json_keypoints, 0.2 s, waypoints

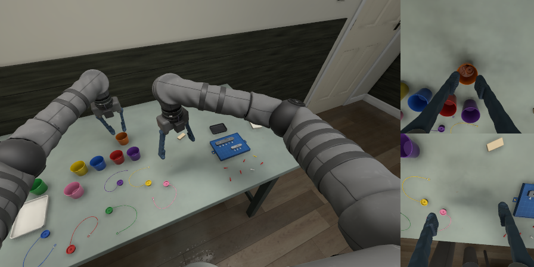R 534 0 137, 0 0 -100, 48 -88 0, 124. L 722 264 92, 8 2 -100, 29 -96 0, 32. Camera 99 -14 648, 68 -12 -72, -17 -98 0
{"right": {"points": [534.1, -0.5, 257.2, 499.5, 62.7, 137.2, 568.6, -63.6, 137.2]}, "left": {"points": [712.9, 261.4, 211.4, 730.1, 238.9, 91.9, 714.9, 289.1, 91.8]}}

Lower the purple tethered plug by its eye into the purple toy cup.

{"right": {"points": [534.1, -0.4, 257.2, 499.5, 62.7, 137.2, 568.6, -63.6, 137.2]}, "left": {"points": [713.2, 261.4, 219.5, 730.2, 238.9, 99.9, 715.0, 289.1, 99.8]}}
